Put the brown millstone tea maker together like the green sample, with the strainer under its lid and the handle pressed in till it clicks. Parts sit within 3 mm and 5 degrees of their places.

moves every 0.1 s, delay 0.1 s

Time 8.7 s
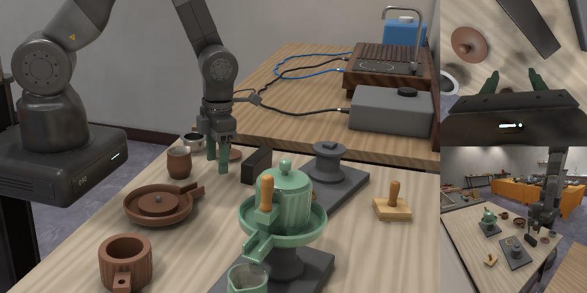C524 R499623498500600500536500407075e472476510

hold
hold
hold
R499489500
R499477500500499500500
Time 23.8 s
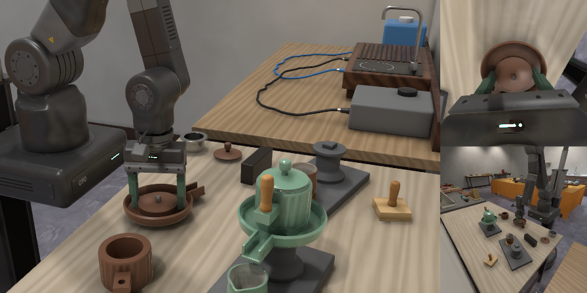C524 R470624454500600500400500507078e467475474

R508474503500482500500
R514471506500474500500
R521471509500469500500
R526474510500467499500
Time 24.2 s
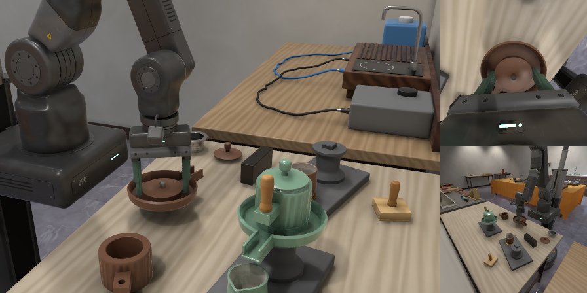C524 R474615456500600500402500482078e457468479

R528478511500466500500
R529481511500467500500
R531483512500467500500
R532484512500467499500
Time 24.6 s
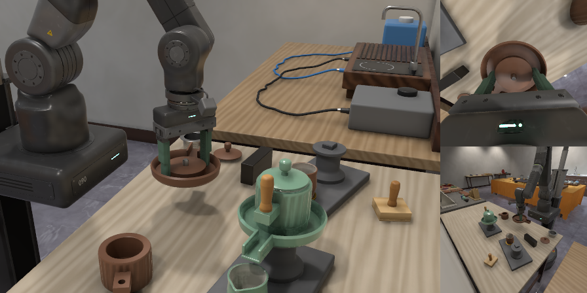C524 R486605460500600500423499437078e452464486

R532485512500467499500
R532486512501467500500
R532487512500467500500
R533488512500467500500
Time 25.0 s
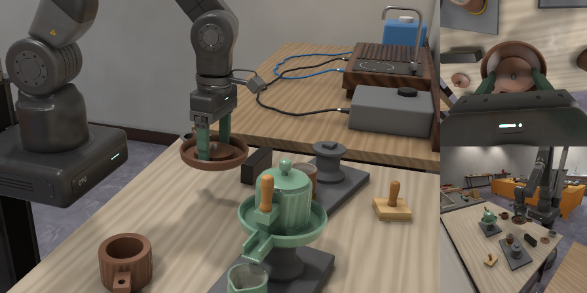C524 R500599465500600500462500407078e453465490

R532489513500466500500
R533490512500466500500
R533490512500467499500
R533491512501467499500
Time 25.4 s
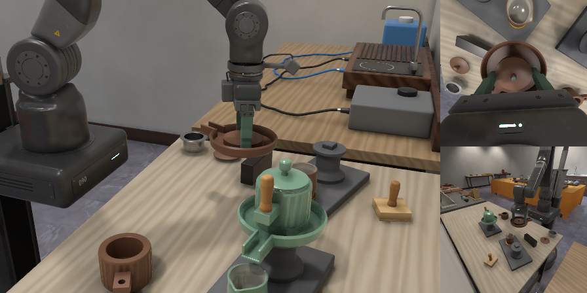C524 R514595471499600500512500401078e458467493

R533492513500467500500
R533493513500467500500
R533493513500466500500
R533494512500466499500
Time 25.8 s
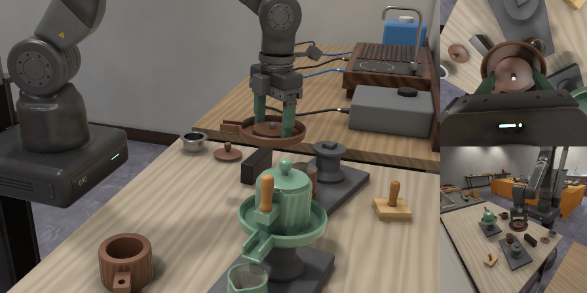C524 R529593476500600500558500418078e464470495

R533496513500467499500
R534497513500467500500
R534499512500467500500
R533501512500467500500
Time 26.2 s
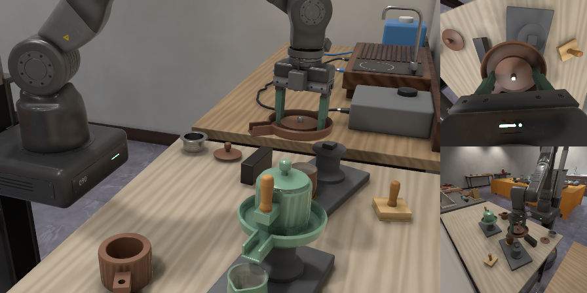C524 R544591482500600500590500456078e472476498

R529504511500470499500
R525505510500474499500
R517505507500480500500
R511504504500486500500
